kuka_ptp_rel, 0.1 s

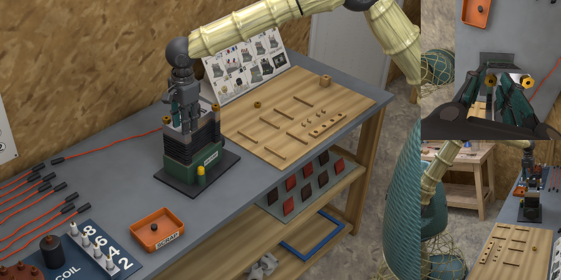R joints 144 -10 28 78 -10 -66 147, 783 118 245, 0 0 -100, 91 -41 0, 34. Torso joints 502. Camera 92 1217 1197, 38 -69 -62, -88 -48 -1

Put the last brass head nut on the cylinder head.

PTP_REL {A1 0.14, A2 0.64, A3 0.55, A4 -0.50, A5 -0.66, A6 -1.00, A7 -0.73}
